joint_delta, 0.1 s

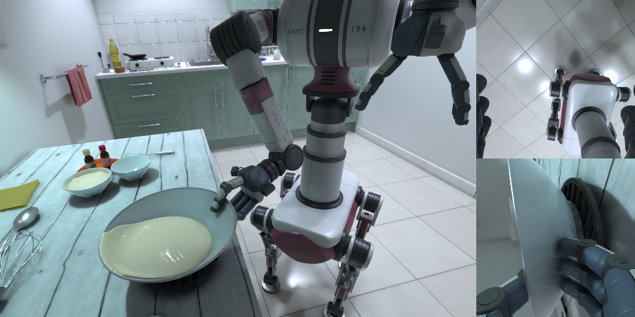R joints 95 -13 25 94 -144 -92 -18, 593 -97 838, 91 -33 -26, -24 9 -97, 5, tips 0 -10 144, 23 11 147, 0 13 147, -23 11 147. L joints 138 49 54 122 114 76 -28, 427 223 1074, 0 0 -100, 0 -100 0, 126, tips 0 76 145, 23 -74 147, 0 -74 147, -23 -74 147. Torso joints 228. Camera 959 205 1210, -74 -49 -45, -53 85 -5

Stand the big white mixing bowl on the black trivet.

R491494492490497488505495t500522487i500482492m500481492r500483492 L500501500502499499501500
